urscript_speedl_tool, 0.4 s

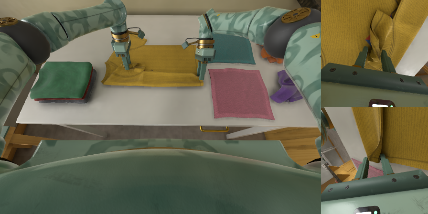R 191 480 344, 1 76 -65, 1 65 76, 32. L -163 481 415, 0 97 -25, -1 -25 -97, 36. Base. Head 0 69. Camera 1289, 0 93 36, 100 0 0

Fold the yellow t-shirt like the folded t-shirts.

speedl(in_tool([0.002, 0.007, -0.028, -0.16, 0.00, 0.00]), a=5) # right
rq_move(181) # right
speedl(in_tool([-0.002, -0.020, -0.022, 0.14, 0.00, -0.01]), a=5) # left
rq_move(171) # left
set_base([0.000, 0.000, 0.000])
set_head([0.00, 0.00])
